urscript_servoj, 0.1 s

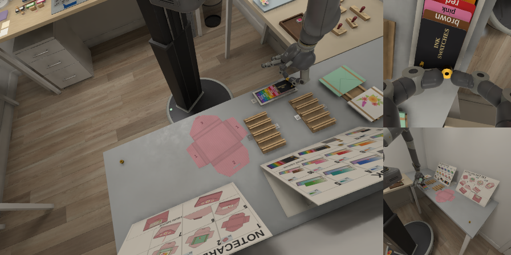R joints 0 57 6 109 -24 17 -141, 536 44 841, 0 0 -100, -93 36 0, 8, tips 0 -17 159, 30 121 160, 0 15 161, -30 122 159. Torso joints 924. Base. Camera 562 -574 1516, -35 26 -90, 81 57 -16
servoj([0.0040, 0.9913, 0.1066, 1.9099, -0.4117, 0.2998, -2.4652])
rq_move(241)
set_thumb([0.000, -0.017, 0.159])
set_index([0.030, 0.121, 0.160])
set_middle([0.000, 0.015, 0.161])
set_ring([-0.030, 0.122, 0.159])
set_torso([0.924])
set_base([0.000, 0.000, 0.0000])

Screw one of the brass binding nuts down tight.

servoj([0.0000, 0.9913, 0.1028, 1.9095, -0.4008, 0.2989, -2.4471])
rq_move(255)
set_thumb([0.000, -0.017, 0.158])
set_index([0.030, 0.124, 0.157])
set_middle([0.000, 0.014, 0.160])
set_ring([-0.030, 0.125, 0.156])
set_base([0.000, 0.000, -0.0004])
